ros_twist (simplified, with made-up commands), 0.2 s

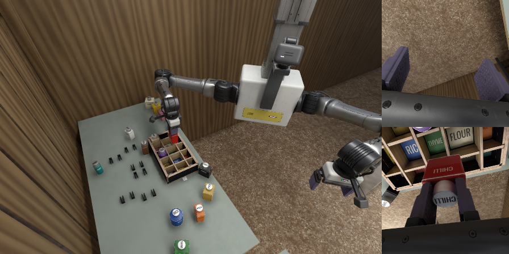R 284 -463 199, 0 -1 -100, -80 -60 0, 30. L 552 191 334, 0 0 -100, 0 -100 0, 94. Camera 1001 -194 961, -70 -16 -70, -23 97 0

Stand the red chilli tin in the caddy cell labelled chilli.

right_twist: {linear: {x: 0.096, y: 0.204, z: -0.038}, angular: {x: 0.00, y: 0.02, z: 0.18}}
right_gripper: {position: 0.000}
left_twist: {linear: {x: 0.000, y: 0.000, z: 0.000}, angular: {x: 0.00, y: 0.00, z: 0.00}}
left_gripper: {position: 0.094}
